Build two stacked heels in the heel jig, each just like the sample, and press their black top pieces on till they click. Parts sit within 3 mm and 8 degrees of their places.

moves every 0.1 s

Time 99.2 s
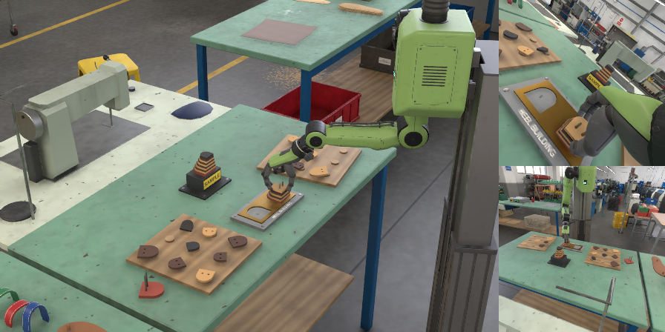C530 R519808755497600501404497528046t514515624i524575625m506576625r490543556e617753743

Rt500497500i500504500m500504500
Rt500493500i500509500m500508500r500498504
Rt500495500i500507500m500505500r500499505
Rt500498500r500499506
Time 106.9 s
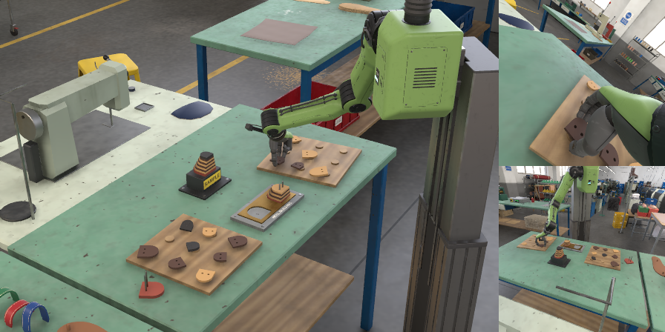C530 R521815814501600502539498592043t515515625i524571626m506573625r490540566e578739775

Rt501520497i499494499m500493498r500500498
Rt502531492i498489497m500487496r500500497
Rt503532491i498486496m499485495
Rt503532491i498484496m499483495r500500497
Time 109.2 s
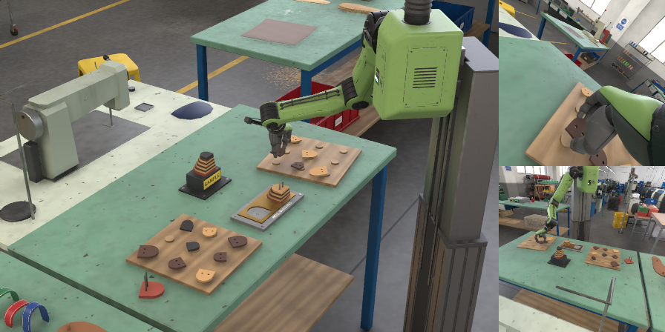C530 R521807814502600506539494592037t515519624i524570625m505572625r489543555e580737777

R497479494501494499500
R490473486500483499500
R484474478498474499500
R482480472496469499500
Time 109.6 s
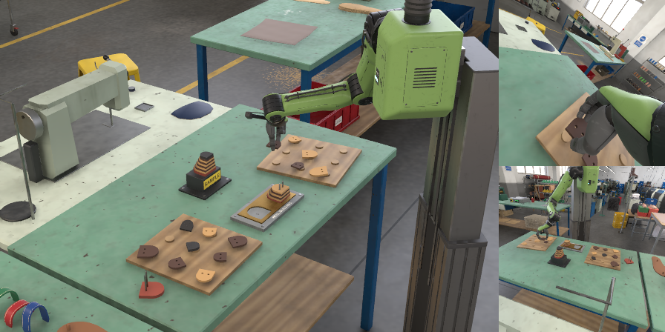C530 R516795807502600506511494599037t515519624i524570625m505572625r489543555e585735781

R482488468496467499500
R484494463496467500500
R487498460496468500500
R493500457496468500500
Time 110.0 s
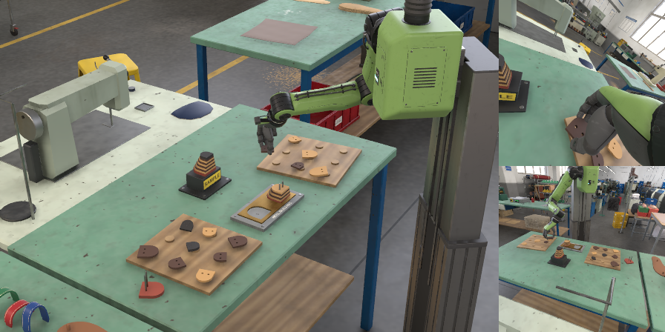C530 R510793791501600501462500593037t515519624i524570625m505572625r489543555e591735780

R497501455497468501500
R503502453497467501500
R508503452498467501500
R515505452499467501500
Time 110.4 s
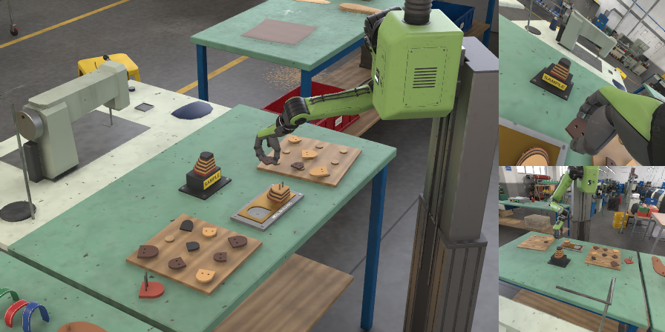C530 R512793771501600499423501564037t515519624i524570625m505572625r489543555e601737777

R520507453500468501500
R521512459500472502500
R518515467500477502500
R511514480500487501500
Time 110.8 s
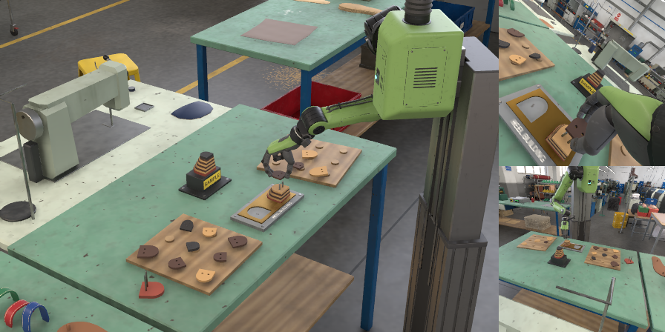C530 R519798756499600500405499530037t515519624i524570625m505572625r489543555e613738771

R504511492
R501507498499499500500
hold
hold
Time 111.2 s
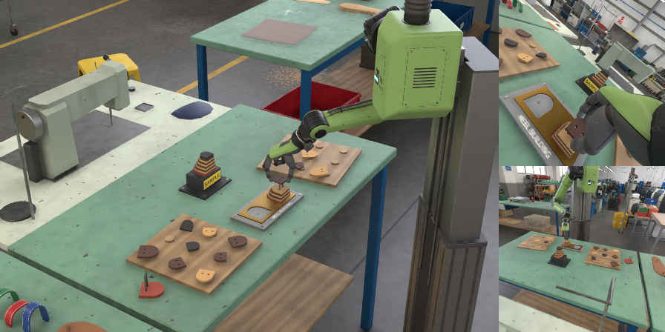C530 R520800755498600499404499528037t515519624i524570625m505572625r489543555e614739769

hold
R500501499
R499503499
R499504500
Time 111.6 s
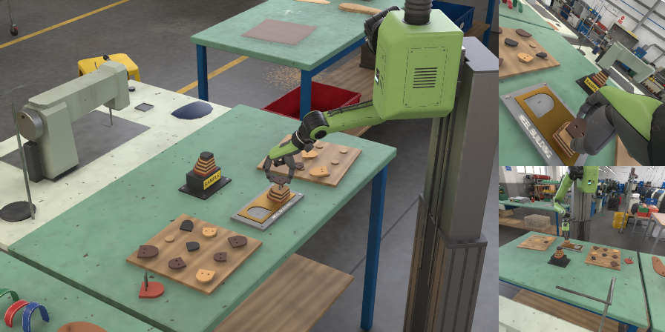C530 R520801755498600499404499528037t515519624i524570625m505572625r489543555e614739768

R500504500
R500503500
R500503500
hold
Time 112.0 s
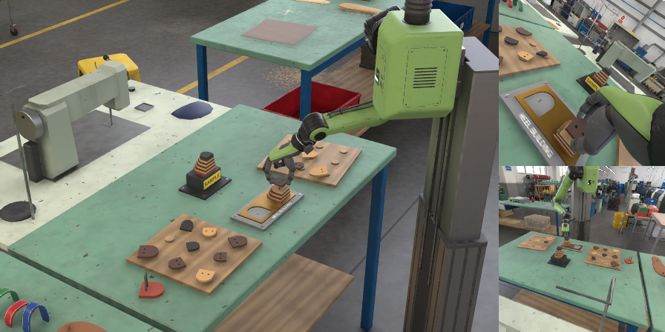C530 R520802755499600499404499528037t515519624i524570625m505572625r489543555e614740768

R500500499500501500500
hold
R500500500500500500500
R500501500
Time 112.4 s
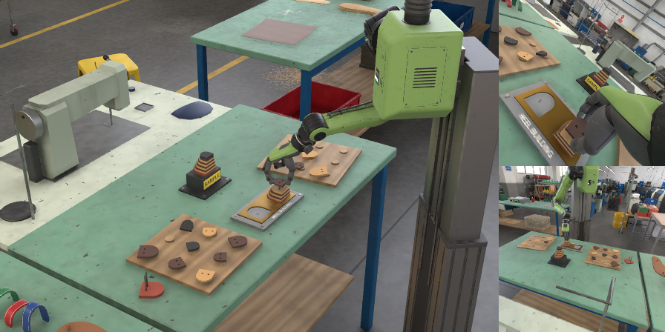C530 R520802755499600499404499529037t515519624i524570625m505572625r489543555e614740767

R500507500t502532490
R500513500500499499500
R500510500
hold
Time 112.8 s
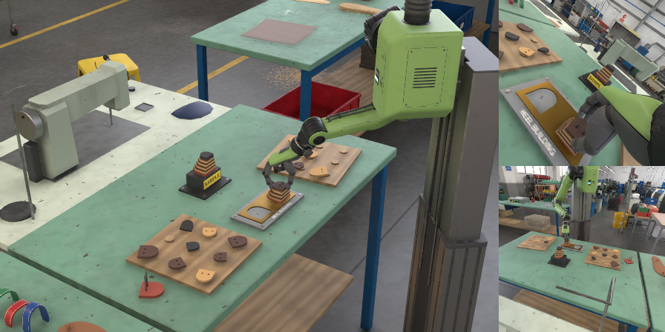C530 R520806755500600499404500528037t514519624i524570625m505572625r489543555e614741766

hold
Rt502524494i499489497m501488496
Rt500508499i500496499m500496499
Rt500499500i500501500m500501500
Rt500498500i500502500m499502500
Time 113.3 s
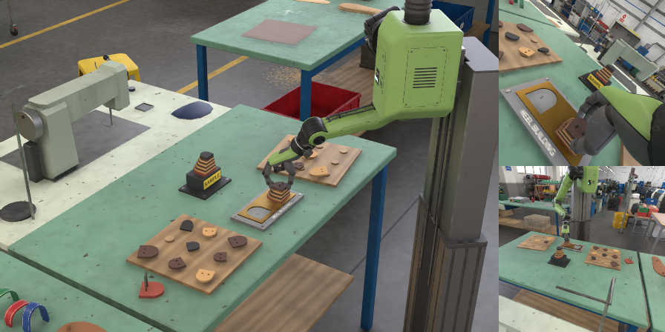C530 R520806755500600499404500528040t514517624i524571625m506573625r489543555e614741766

Rt500498500i499503500m500503500
Rt500497500i500504500m500504500
Rt501494500i500508500m500507500r500498505
Rt501496500m500505500r501499505
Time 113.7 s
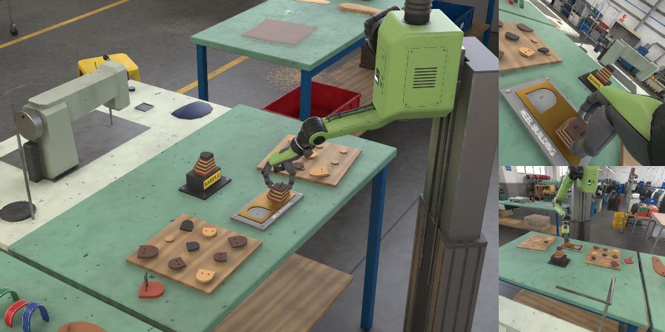C530 R520806755500600499404500528049t514514624i524577625m506578625r489542556e614741766

Rt501499500m501503500r501499505
Rr500499506
Rt500501500r500499505
Rr500499504
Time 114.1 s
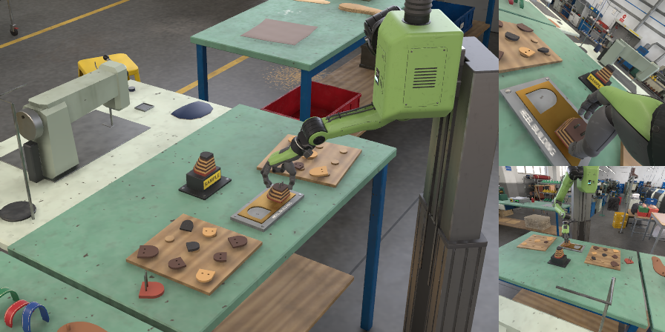C530 R520806755500600499404500528054t515512624i524581625m506581625r490540564e614741766

hold
hold
R500495500
R500474500501501501500
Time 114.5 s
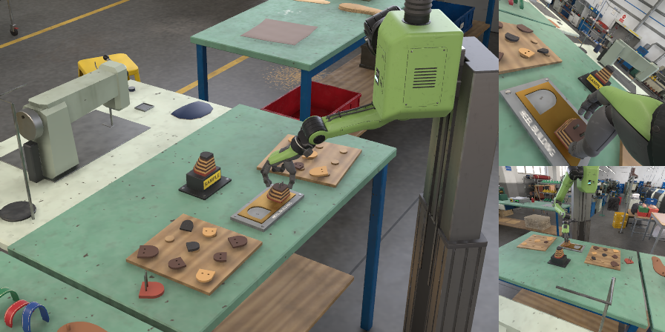C530 R520804755499600499404500528054t515512624i524581625m506581625r490540566e614741766

R500457500502501501500
R500467499
hold
R500499500500500500500
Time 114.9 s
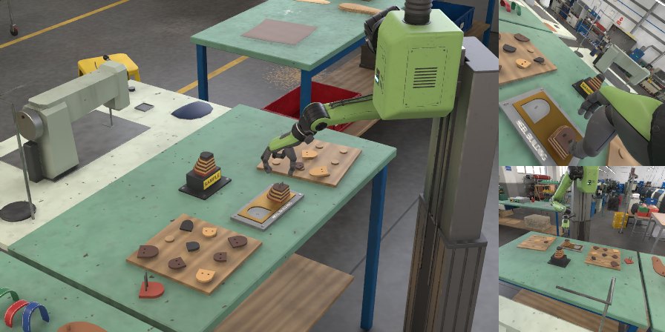C530 R520793755498600501404498529054t515513624i524581625m506581625r490540566e614737772

hold
B499500499
B490500489
B475501472
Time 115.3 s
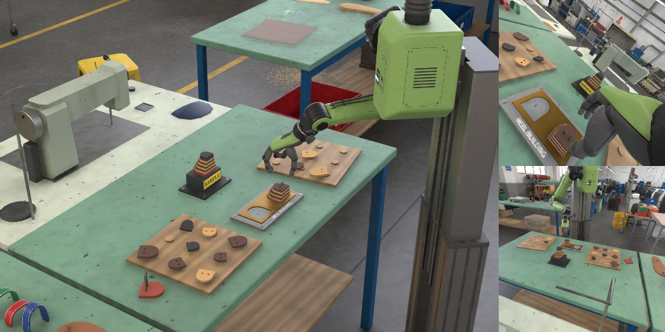C530 R522793756499600501405498530054t515513624i524581625m506581625r490540566e616737772

R504499500 B462502454
R508498501 B456502446
B458502450
B469501463
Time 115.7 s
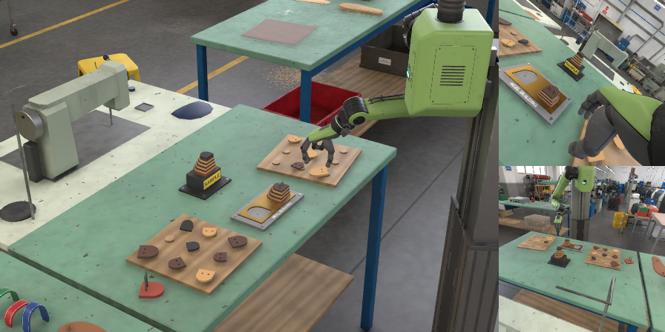C530 R554793769498600501410497544054t515513624i524581625m506581625r490540566e645737771

B487501482
B500501489
R492502499 B507500481
R497501500 B511500465
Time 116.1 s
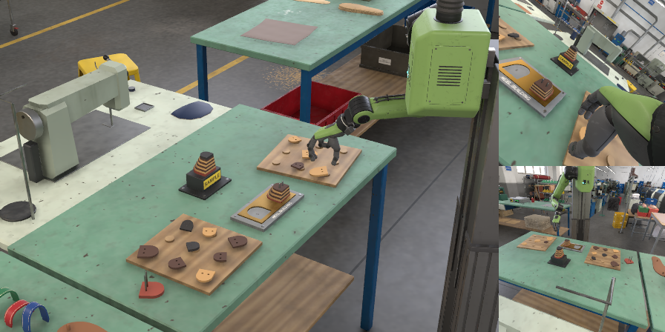C530 R556793774499600501413498549054t515513624i524581625m506581625r490540566e653737770

B515500451
R504499501 B517500440
B519499432
B520499428
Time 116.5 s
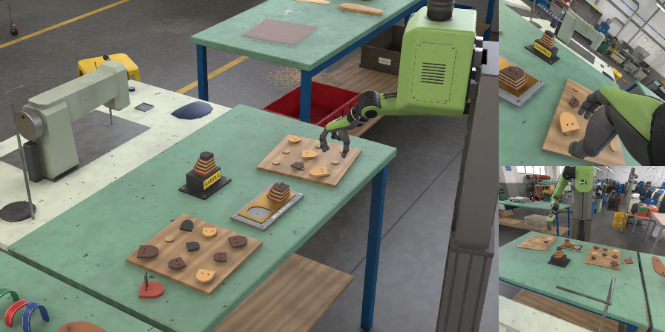C530 R567793788499600502424498564054t515513624i524581625m506581625r490540566e660737767

B520499429
R501500500 B519499433
B517500440
B514500451
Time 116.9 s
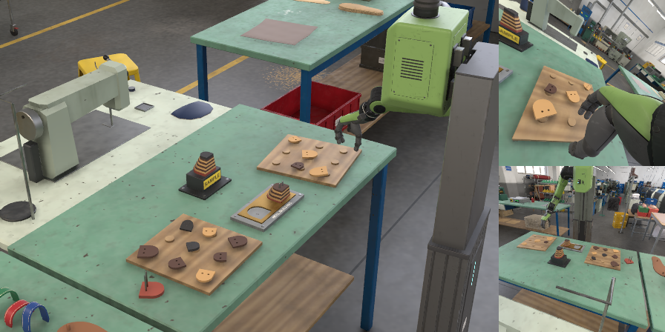C530 R580793800499600502437498578054t515513624i524581625m506581625r490540566e667737761

B510500463
R499500500 B506500478
R499499500
R499499499
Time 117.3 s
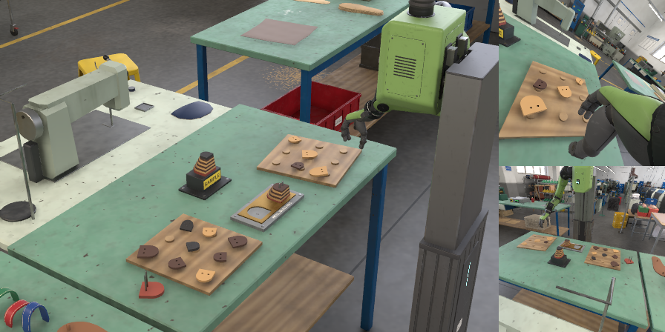C530 R584793803499600502442498581054t515513624i524581625m506581625r490540566e669737759

hold
hold
hold
hold
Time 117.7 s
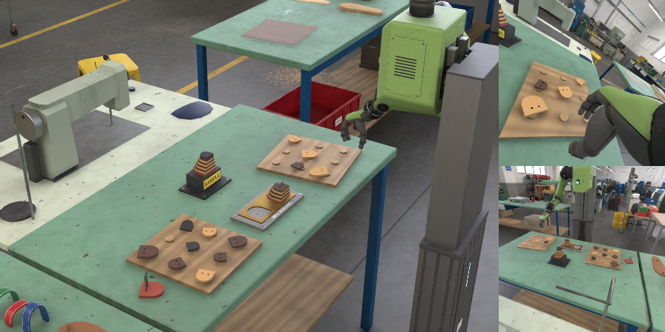C530 R584793802499600502441498581054t515513624i524581625m506581625r490540566e669737759

hold
hold
R495502508501501500500
R489505518502501500500
R479507531503502501500
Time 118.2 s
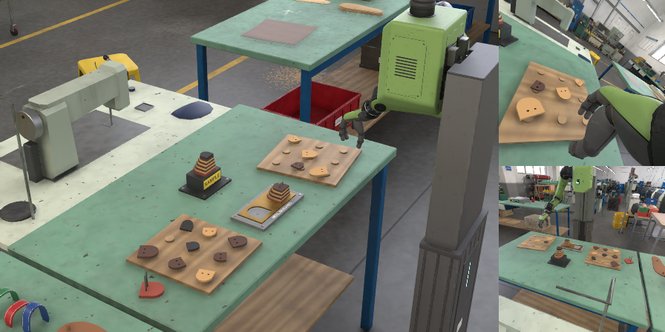C530 R581794806499600503442497582054t515513624i524581625m506581625r490540566e666739760

R471508542504502502500
R467507547504503502500
R467506549504503501500
R466507549503503501500
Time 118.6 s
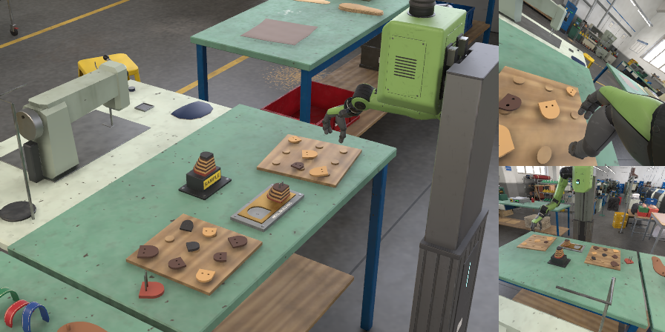C530 R568798825497600509446491584054t515513624i524581625m506581625r490540566e649745767

R465508548502504501500
R462510546500504500500
R460512542498503499500
R458514534497502499500
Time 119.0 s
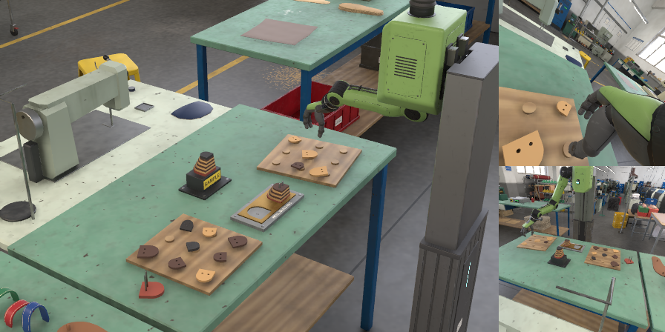C530 R551803844498600509450491586054t515513624i524581625m506581625r490540566e624745775

R458514525495501498500
R467510515496500498500
R479505507498499500500
R492503502499500500500
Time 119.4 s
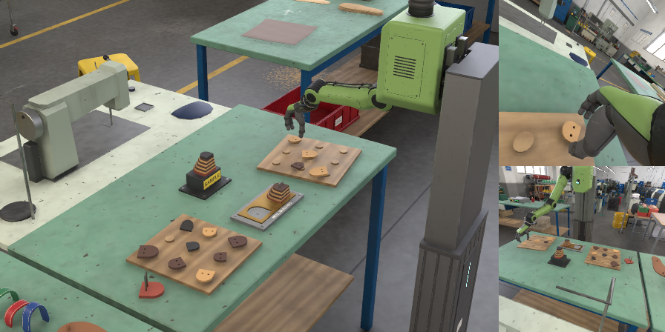C530 R537807851500600503450497587054t515513624i524581625m506581625r490540566e603739781

hold
hold
R500500500
R500501501
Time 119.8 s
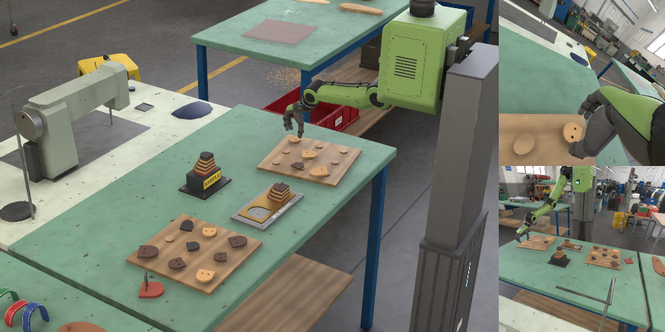C530 R537808851500600502450498587054t515513624i524581625m506581625r490540566e601739782

R500509501
R501517502500499501500
R501519501
R500514501
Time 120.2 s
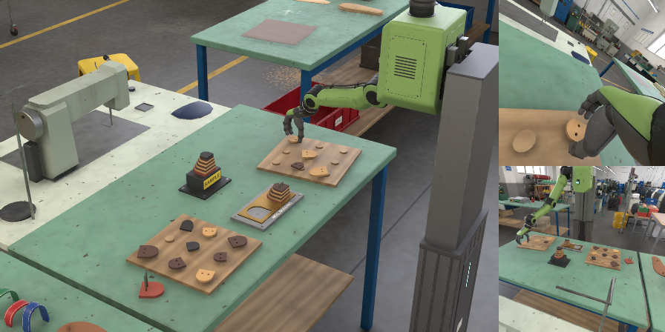C530 R537814852499600502450498586054t515513624i524581625m506581625r490540566e598737783

R500507500
hold
hold
hold
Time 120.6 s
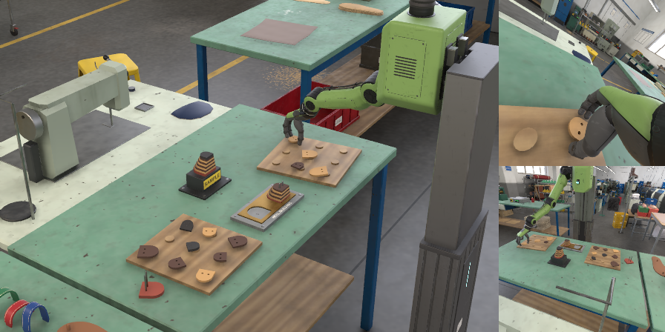C530 R537815852499600502450498586054t515513624i524581625m506581625r490540566e597737783

hold
Rt500505500i500495500m500495500
hold
R500500499t500505500i500495500m500495500
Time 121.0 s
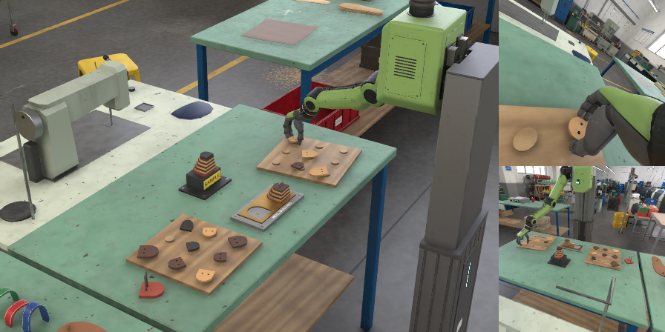C530 R537815852499600502450498586045t515516624i524577625m506577625r490540566e597737783

Rt500504500i500495500m500495500
Rt500504500i500495500m500495500
Rt500504500i500495500m500495500
R500500500t500501500i500495500m500495500
Ri499500500m500499500
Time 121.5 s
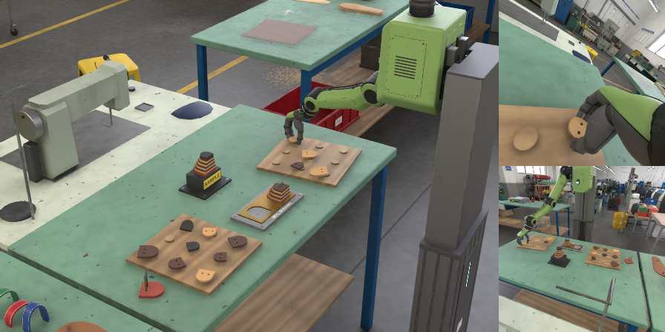C530 R537815852499600502450498586037t515519625i524571625m506571626r490540566e597737783

Rt501512498i499496499m500495498r500500499
Rt502525494i499491498m499490496r500500497
Rt502533490i499485496m499486494
Rt502531490m499486495r500500497
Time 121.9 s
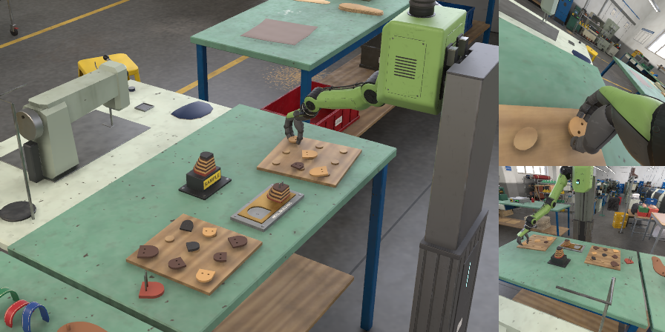C530 R537815852499600502450498586034t516522624i524571625m506571625r490540563e597737783

Rt502531490i498484496m500484495r500500497
hold
Rm500484494r500500497
hold
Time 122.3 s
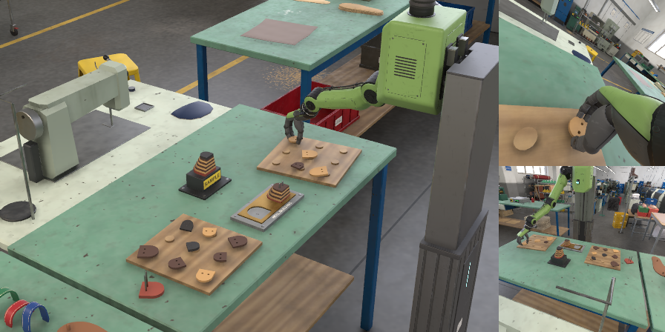C530 R537815852499600502450498586034t516522624i524570625m506571625r490540560e597737783

Rr500501497
hold
hold
Rr500501499
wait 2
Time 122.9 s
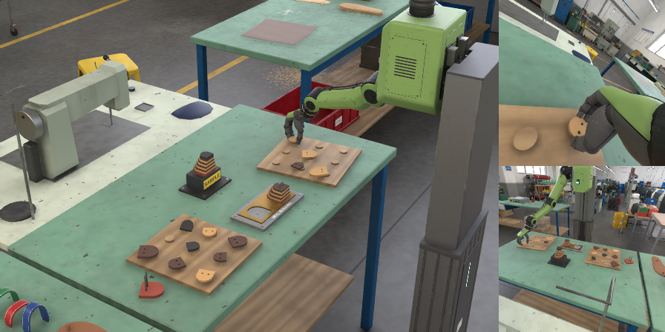C530 R537815852499600502450498586034t516522624i524570625m506570625r490542557e597737783

R500497500t502531490r500501499
R499492500
R505486501498505500500
R514481502494515501500
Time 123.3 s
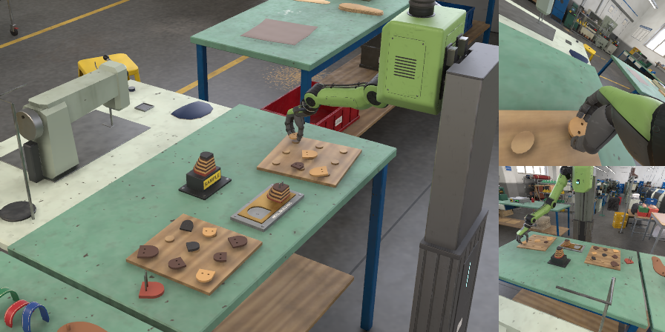C530 R538811852499600500455500589034t515522624i524570625m506570625r490543556e600738783

R521480504491523502500
R524483505490527502500
R525487506490529502500
R526490505491531501500
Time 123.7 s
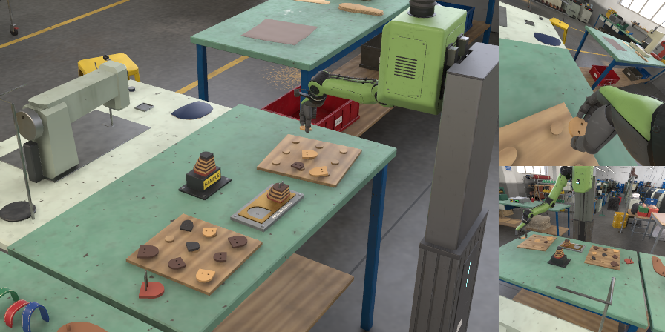C530 R549804854492599487494512599034t515522624i524570625m506570625r490543556e606738785

R528491505492531501500
R529491504494530500500
R531492503495530499500
R532493501496531499500
